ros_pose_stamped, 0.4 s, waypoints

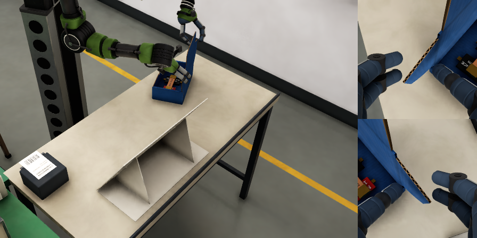R 515 -137 981, 48 41 -77, 78 -60 16, 34, tips 0 -26 145, 12 25 147, -12 25 147. L 514 142 981, 49 -41 -77, -78 -61 -17, 35, tips 0 27 146, 12 -25 147, -12 -25 147. Base. Camera 744 -1445 2012, -13 71 -69, 97 22 5
right_pose: {position: {x: 0.5150, y: -0.1370, z: 0.9810}, orientation: {x: -0.832, y: -0.440, z: -0.329, w: 0.075}}
right_gripper: {position: 0.0337}
right_thumb: {thumb_x: 0.0000, thumb_y: -0.0260, thumb_z: 0.1454}
right_index: {index_x: 0.0115, index_y: 0.0250, index_z: 0.1465}
right_middle: {middle_x: -0.0115, middle_y: 0.0247, middle_z: 0.1466}
left_pose: {position: {x: 0.5144, y: 0.1421, z: 0.9812}, orientation: {x: 0.833, y: -0.437, z: 0.331, w: 0.073}}
left_gripper: {position: 0.0347}
left_thumb: {thumb_x: 0.0000, thumb_y: 0.0265, thumb_z: 0.1455}
left_index: {index_x: 0.0115, index_y: -0.0253, index_z: 0.1469}
left_middle: {middle_x: -0.0115, middle_y: -0.0253, middle_z: 0.1470}
base: {forward: 0.0000, left: 0.0000, turn_left: 0.000}

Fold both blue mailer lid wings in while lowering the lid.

right_pose: {position: {x: 0.5163, y: -0.1256, z: 0.9774}, orientation: {x: -0.830, y: -0.441, z: -0.331, w: 0.079}}
right_gripper: {position: 0.0347}
right_thumb: {thumb_x: 0.0000, thumb_y: -0.0269, thumb_z: 0.1458}
right_index: {index_x: 0.0115, index_y: 0.0253, index_z: 0.1467}
right_middle: {middle_x: -0.0115, middle_y: 0.0253, middle_z: 0.1467}
left_pose: {position: {x: 0.5159, y: 0.1304, z: 0.9773}, orientation: {x: 0.831, y: -0.439, z: 0.332, w: 0.075}}
left_gripper: {position: 0.0345}
left_thumb: {thumb_x: 0.0000, thumb_y: 0.0264, thumb_z: 0.1459}
left_middle: {middle_x: -0.0115, middle_y: -0.0252, middle_z: 0.1472}
